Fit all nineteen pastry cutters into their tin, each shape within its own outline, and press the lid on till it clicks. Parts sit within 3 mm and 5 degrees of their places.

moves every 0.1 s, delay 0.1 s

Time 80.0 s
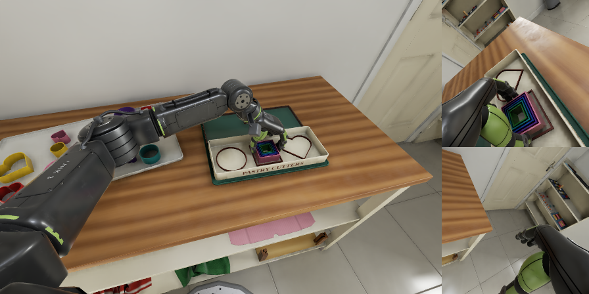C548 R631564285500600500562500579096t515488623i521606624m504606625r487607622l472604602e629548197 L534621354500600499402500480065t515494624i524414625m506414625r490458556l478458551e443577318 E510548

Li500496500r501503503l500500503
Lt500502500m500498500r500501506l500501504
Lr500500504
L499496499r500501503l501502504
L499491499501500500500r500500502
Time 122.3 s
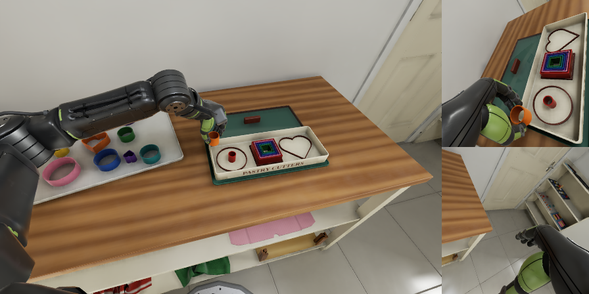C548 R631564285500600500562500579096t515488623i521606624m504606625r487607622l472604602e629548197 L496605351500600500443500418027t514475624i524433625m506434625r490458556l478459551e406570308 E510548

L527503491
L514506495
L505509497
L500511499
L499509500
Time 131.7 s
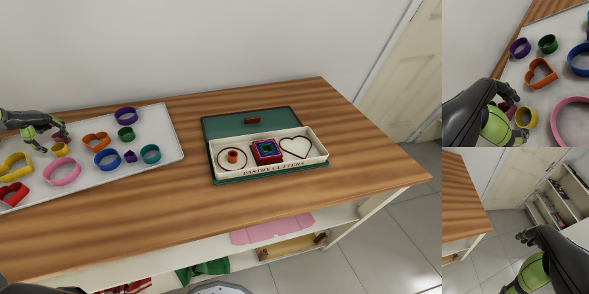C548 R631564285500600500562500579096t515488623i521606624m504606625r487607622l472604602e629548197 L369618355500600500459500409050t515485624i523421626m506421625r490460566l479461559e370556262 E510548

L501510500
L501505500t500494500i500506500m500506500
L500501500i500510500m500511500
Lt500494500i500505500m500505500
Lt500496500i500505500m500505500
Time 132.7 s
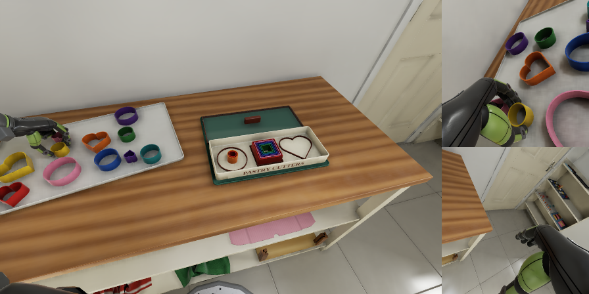C548 R631564285500600500562500579096t515488623i521606624m504606625r487607622l472604602e629548197 L369622355500600500459500409036t515479624i524428625m507428625r490460563l479461557e370557262 E510548

L500474500r500500497l500500498
L501466501r500500497l500500498
L504468500
L509474500t502487498r500499497l500499498
L521485499
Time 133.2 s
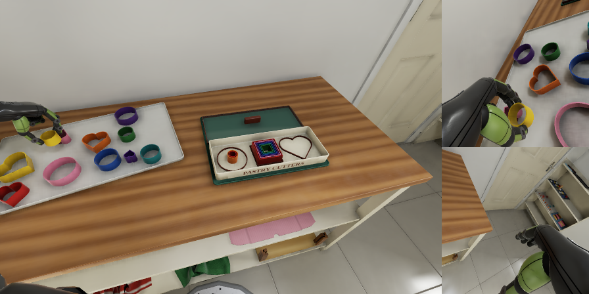C548 R631564285500600500562500579096t515488623i521606624m504606625r487607622l472604602e629548197 L370608355500600500459500409036t515479624i524428626m507429625r490460560l479461554e370555260 E510548

L535495498
L550499498r500499498l500499498
L560499497
L565499496
L566499496500501499500r499498499l500499500
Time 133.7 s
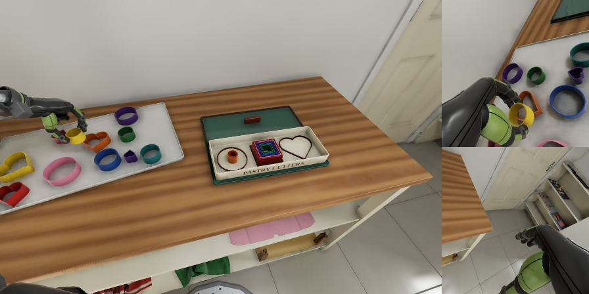C548 R631564285500600500562500579096t515488623i521606624m504606625r487607622l472604602e629548197 L395605354499600500459500409036t515479624i524428626m507429625r490459556l478459551e369554259 E510548

L566500497
Re499500500 L565500497e507509523
L565499497e510509529
L565499496
L565500496
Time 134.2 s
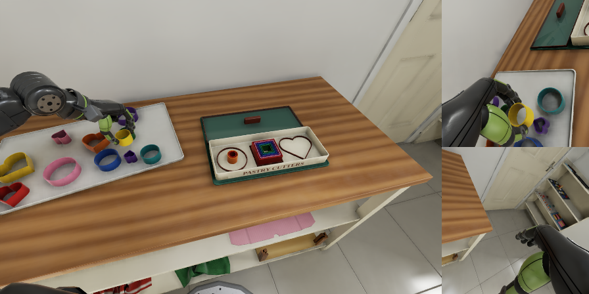C548 R631564285500600500562500579096t515488623i521606624m504606625r487607622l472604602e629548197 L431605352500600500459500409036t515479624i524428626m507429625r490457556l478458551e372558269 E510548

L564499496
L565499496500500499500
L564499496e535512544
L564500496e541511544
L564500497e546511542
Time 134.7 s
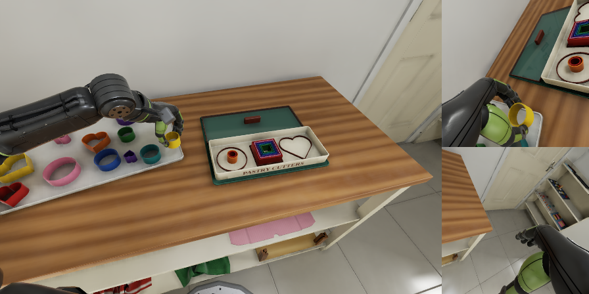C548 R631564285500600500562500579096t515488623i521606624m504606625r487607622l472604602e629548197 L470605350500600500459500409036t515479624i524428626m507429625r490457556l478458551e390568296 E510548

L565500496e550510539
L563499496e554506535
L555499496
L545500497
L530503497
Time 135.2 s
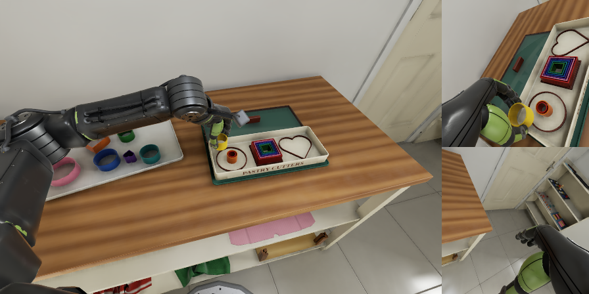C548 R631564285500600500562500579096t515488623i521606624m504606625r487607622l472604602e629548197 L502605349500600500459500409036t515479624i524428626m507429625r490457556l478458551e416571313 E510548

L516506498
L506509499
L501511499
L499509499t500487497
L499505500
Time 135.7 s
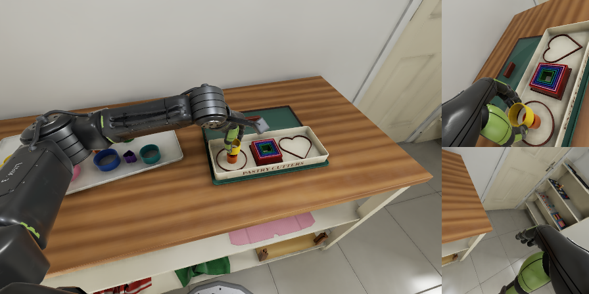C548 R631564285500600500561500579096t515488623i521606624m504606625r487607622l472604602e629548197 L507610348500600500459500409036t515479624i524428626m507429625r490457556l478458551e421574314 E510548

L499502500
hold
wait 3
L498499499
L497499499
hold
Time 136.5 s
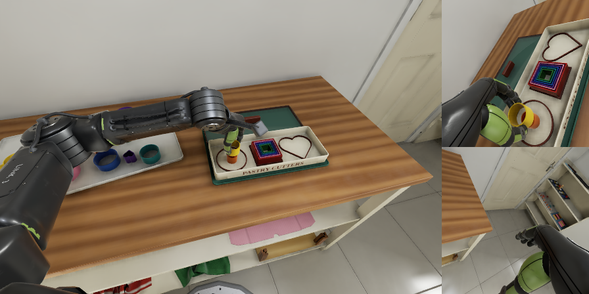C548 R631564285500600500562500579096t515488623i521606624m504606625r487607622l472604602e629548197 L507611349500600500459500409036t514479624i524429626m507429625r490457556l478458551e421575314 E510548

hold
L499499499
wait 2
L499501499t502487498
L499504499501500499500
L499505499
L499504499
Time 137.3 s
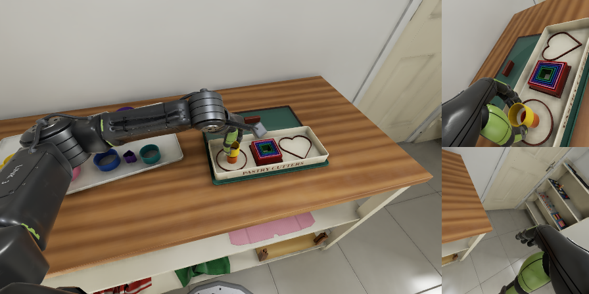C548 R631564285500600500562500579096t515488623i521606624m504606625r487607622l472604602e629548197 L507612348500600501459501409036t515479624i524429626m507429625r490457556l478458551e420575314 E510548

L499504499
L499505499
L499505500
L499504500
L499504500
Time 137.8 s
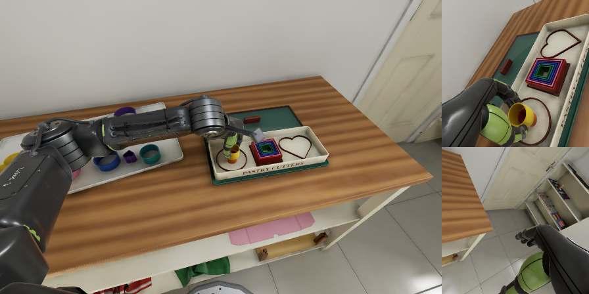C548 R631564285500600500562500579096t515488623i521606624m504606625r487607622l472604602e629548197 L507615348501600501459501409036t515479624i524429626m507429625r490457556l478458551e420577313 E510548

L499504499
L499504499
L499504499
L499504500
L499504500
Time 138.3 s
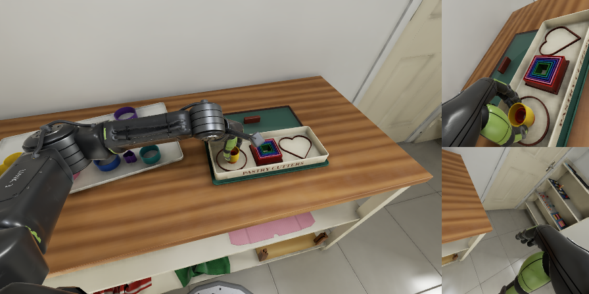C548 R631564285500600500562500579096t515488623i521606624m504606625r487607622l472604602e629548197 L507618348501600501459501409036t515479624i524429626m507429625r490457556l478458551e420578313 E510548

L499504500
L499504499e500499500
L499504499
L499504500
hold
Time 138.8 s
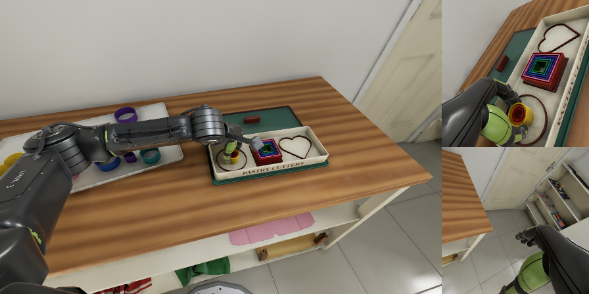C548 R631564285500600500562500579096t515488623i521606624m504606625r487607622l472604602e629548197 L507621348501600501459501409036t515479624i524429626m507429625r490457556l478458551e419579312 E510548

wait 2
Lt501494499i500504499m500503499
Lt500499500i500501500m500501500
Lt500502500i500498500m500498500
Lt500504500i500496500m500495500
Lt500506500i500492500m500493500r500501502l500501501
Lt500504500i500494500r501503503l501502505
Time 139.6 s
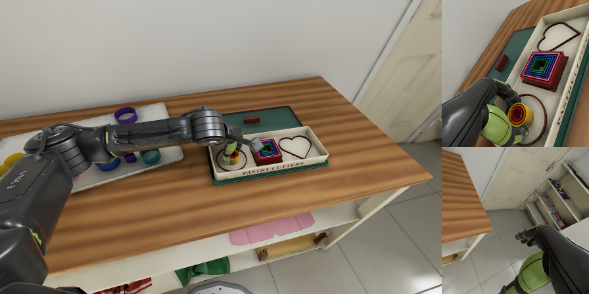C548 R631564285500600500562500579096t515488623i521606624m504606625r487607622l472604602e629548197 L507622348501600501459501409041t515482624i524426626m507426625r490457556l478458551e420580312 E510548

Lt500501500i500497500r500501505l500501503
Lr500501503l501502503
L499497499i500501500r500500502l501502503
L499492500499500500500r500500502
L499483500r500500502
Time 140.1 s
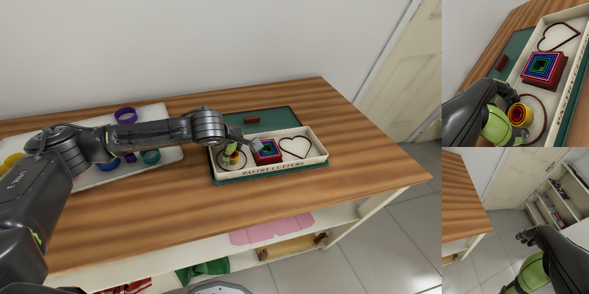C548 R631564285500600500562500579096t515488623i521606624m504606625r487607622l472604602e629548197 L507621348501600501459501409049t515485624i524421626m507421625r490459561l479461556e420579312 E510548

L499475500r500500502l500500502
L498473500t500506500i500495500m499495500r500500502
L496477501r500500502
L489485502500500501500m500496500r500500502l500499501
L477492505
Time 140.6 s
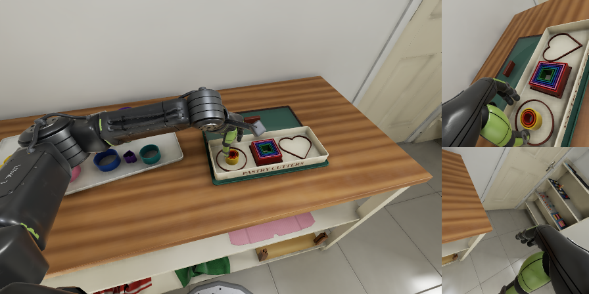C548 R631564285500600500562500579096t515488623i521606624m504606625r487607622l472604602e629548197 L506610349501600500459500409057t515489624i524418626m506417625r490459564l479462559e420574314 E510548

L463497510
L449499514e458493481
L441500516e455491476
L437499516e457492472
L436499517e459491469
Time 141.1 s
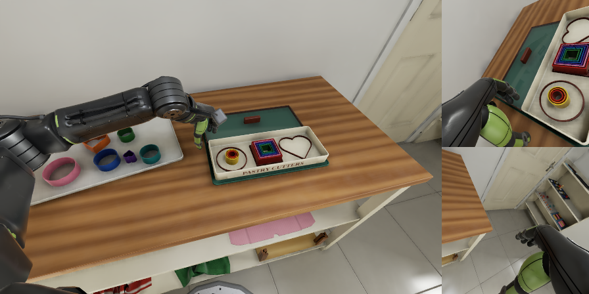C548 R631564285500600500561500579096t515488623i521606624m504606625r487607622l472604602e629548197 L481608355500600500459500409059t515491624i524417626m507416625r490459565l478461560e397570302 E510548

L436499518e464490469
L436500518e470490471
L436500517
L436499517
L436499518
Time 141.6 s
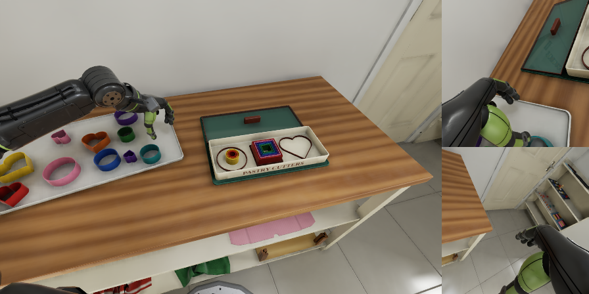C548 R631564285500600500562500579096t515488623i521606624m504606625r487607622l472604602e629548197 L445608365500600500459500409059t515491624i524417626m507416625r490459565l478461560e381565286 E510548

L442500517
L449500514500499501500
L461501511
L476503507
L488507503
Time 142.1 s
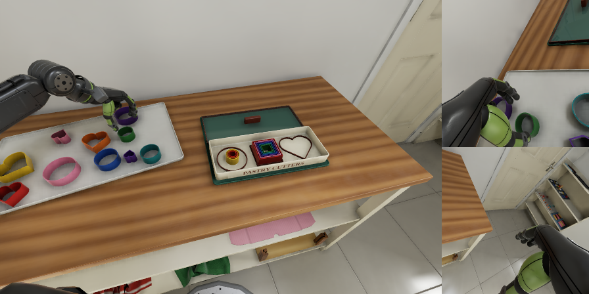C548 R631563285500600500562500579096t515488623i521606624m504606625r487607622l472604602e629548197 L420608372500600500459500409059t515491624i524417626m507416625r490459565l478461560e378563281 E510548

L496509500
L500509499
L501506500
L501503500
hold
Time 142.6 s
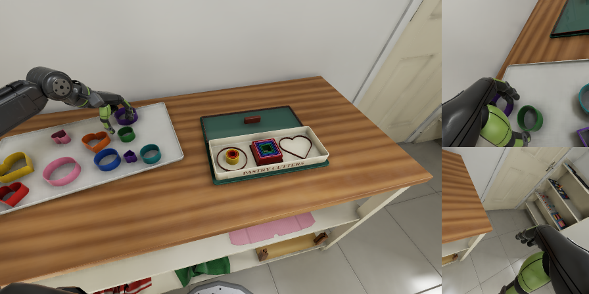C548 R631563285500600500562500579096t515488623i521606624m504606625r487607622l472604602e629548197 L417612373500600500459500409059t515491624i524417626m507416625r490459565l478461560e378564281 E510548

hold
hold
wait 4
L500502500
L500506500
L500511500
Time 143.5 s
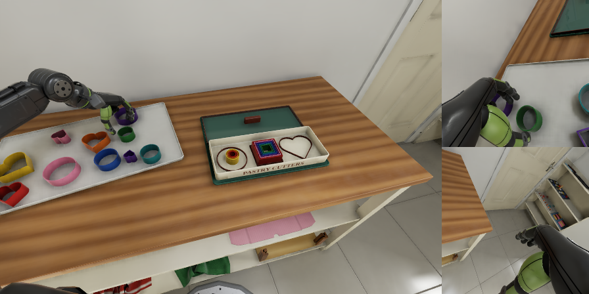C548 R631563285500600500562500579096t515488623i521606624m504606625r487607622l472604602e629548197 L417614373500600500459500409059t515491624i524417626m507416625r490459565l478461560e378565281 E510548

L499514500
L499515500
L500514499
L500509500
L500505500t500494500i500505500m500506500
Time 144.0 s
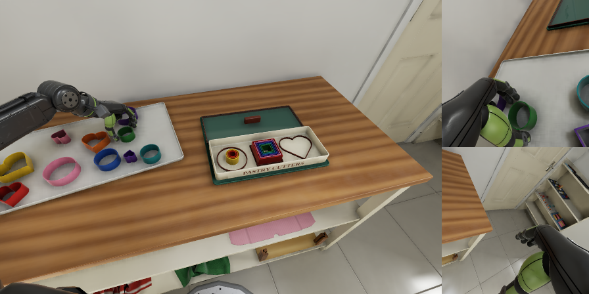C548 R631563285500600500562500579096t515488623i521606624m504606625r487607622l472604602e629548197 L417621373500600500459500409059t515491624i524417626m507416625r490459565l478461560e379567281 E510548

L500502500i500510500m500510500
Li500504500m500505500
Lt500496500i500505500m500505500
Lt500498500m500501500
Lt501493499i499506499m500504499r500500499l501500499
Lt501488498i499507498m500505498r500500497l501500497
Lt501487498
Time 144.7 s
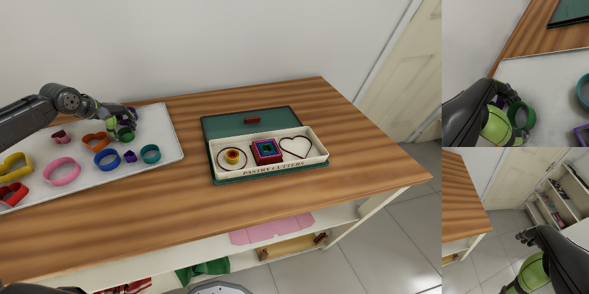C548 R631563285500600500562500579096t515488623i521606624m504606625r487607622l472604602e629548197 L417622373500600500459500409046t515486625i524425626m507425625r490459565l479461559e379567281 E510548

L500498499t501486498i499508499m500506499r500500497l501500497
L500493499r500500497
L500485500l500500498
L500474500r500500497l500500498e498490499
L500466500
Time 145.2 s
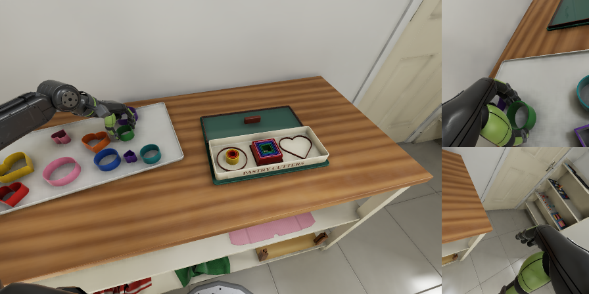C548 R631563285500600500562500579096t515488623i521606624m504606625r487607622l472604602e629548197 L417619373500600500459500409044t515485624i524425626m507425625r490460561l479461555e379566281 E510548

L503468499r500499497l500499498
L508476497
L520486494
L533494491r499499499l500499499
L547499487
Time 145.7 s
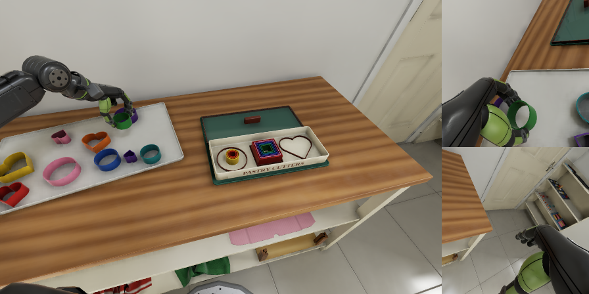C548 R631564285500600500562500579096t515488623i521606624m504606625r487607622l472604602e629548197 L421605371500600500459500409044t515484624i524425626m507426625r490459557l479460553e378563282 E510548

L557499484
L561499482500501499500r500499499l500499499e513504518
L561499482e517504522
L562499482e522506526
L562500482
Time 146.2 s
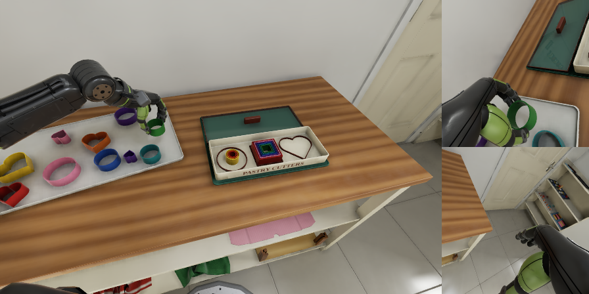C548 R631564285500600500562500579096t515488623i521606624m504606625r487607622l472604602e629548197 L451605363500600500459500409044t515484624i524425626m507426625r490457556l478458551e384565290 E510548

L561499483
L561500482
L560499482
L559499483e546503528
L553499485
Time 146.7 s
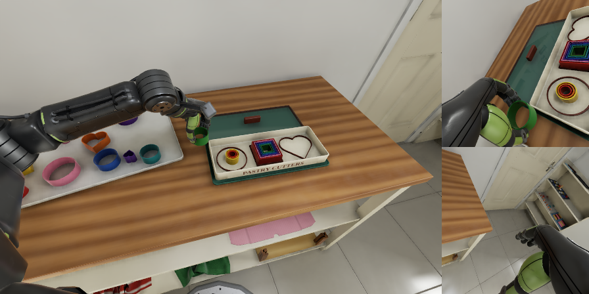C548 R631564285500600500562500579096t515488623i521606624m504606625r487607622l472604602e629548197 L486605354500600500459500409044t515484624i524425626m507426625r490457556l478458551e403570307 E510548

L543500487
L528503491
L515506495
L506510497
L500511498
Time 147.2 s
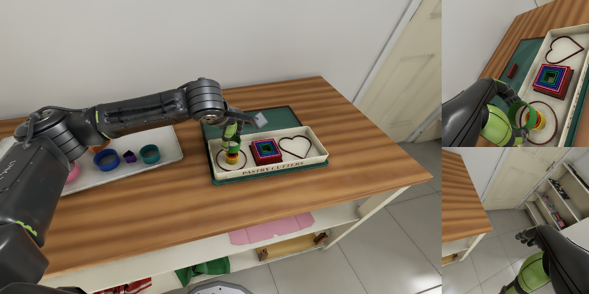C548 R631564285500600500562500579096t515488623i521606624m504606625r487607622l472604602e629548197 L506607349500600500459500409044t515484624i524425626m507426625r490457556l478458551e420572315 E510548

L499509499
L499505500
L499502500
hold
hold
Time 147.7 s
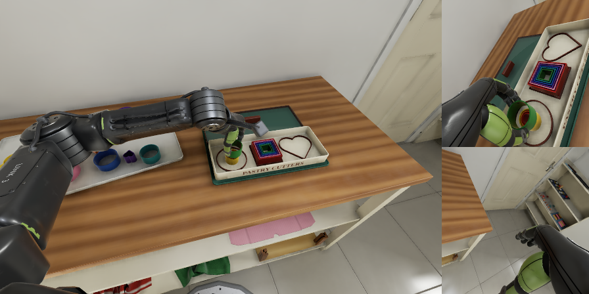C548 R631564285500600500562500579096t515488623i521606624m504606625r487607622l472604602e629548197 L507611348500600500459500409044t515484624i524425626m507426625r490457556l478458551e421574314 E510548

hold
L499499499
hold
L499499499
L498499499
hold
L499499499
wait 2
L498501500500500498500
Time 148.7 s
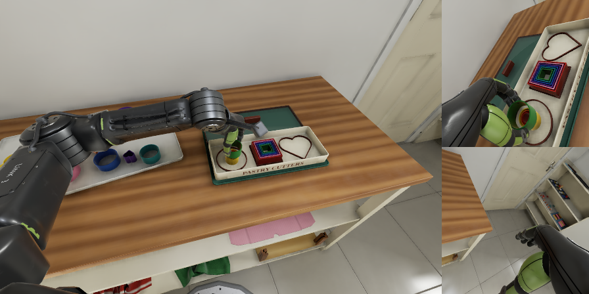C548 R631564285500600500562500579096t515488623i521606624m504606625r487607622l472604602e629548197 L507611348500600500459500409044t515484624i524425626m507426625r490457556l478458551e420574314 E510548

L497503501501500497500
L497504501
L498504501500500499500
L499505500
L499505500
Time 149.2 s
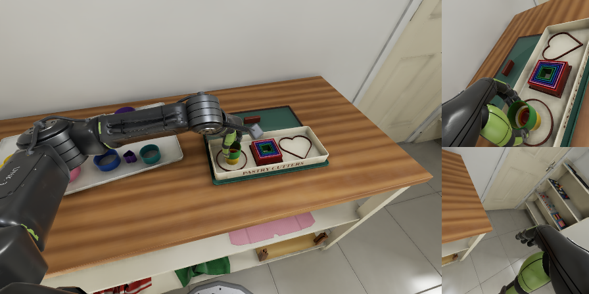C548 R631564285500600500562500579096t515488623i521606624m504606625r487607622l472604602e629548197 L506613349503600500459501409044t515484624i524425626m507426625r490457556l478458551e419576313 E510548

L500504499
L499504499
L499504499
L499504500
L499504500
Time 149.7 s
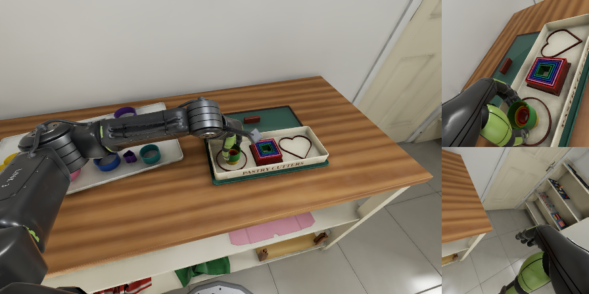C548 R631564285500600500562500579096t515488623i521606624m504606625r487607622l472604602e629548197 L506616349503600500459501409044t515484624i524425626m507426625r490457556l478458551e419577312 E510548

L499504500
L499504500
L499504499
L499504499e500499500
L499504499
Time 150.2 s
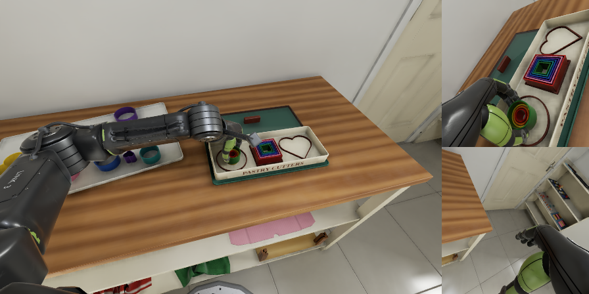C548 R631564285500600500562500579096t515488623i521606624m504606625r487607622l472604602e629548197 L506619349503600500459501409044t515484624i524425626m507426625r490457556l478458551e419579312 E510548

L499504500
L499505500
hold
hold
L499499499
